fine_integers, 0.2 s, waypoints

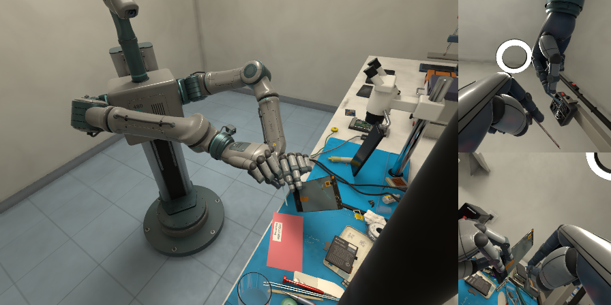R 725 224 201, 56 36 -74, 61 43 67, 0, tips 14 44 121, 17 53 120, 6 33 70, -8 29 64, -17 31 56. L 727 270 167, 96 -29 -1, 1 5 -100, 0, tips -1 -53 116, 20 -38 114, 8 -57 125, -8 -29 64, -17 -31 56. Camera 1022 18 582, -74 24 -63, 37 93 -7
72493,22423,20075,12321,23423,8852,0,1450,4380,12081,1742,5264,12016,642,3269,7039,-757,2887,6425,-1654,3110,5649,72721,26963,16698,-10122,14517,-13818,0,-61,-5289,11597,1963,-3762,11404,810,-5677,12485,-815,-2894,6389,-1722,-3109,5617

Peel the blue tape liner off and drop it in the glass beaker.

73290,20293,19788,13402,23114,9448,0,2056,6794,10768,1931,3906,11397,698,3262,7101,-789,2862,6287,-1588,3112,5737,72662,27000,16877,-10305,14762,-14253,0,1931,-7983,9860,1758,-3244,11067,380,-3163,11052,-859,-2915,6252,-1657,-3106,5665
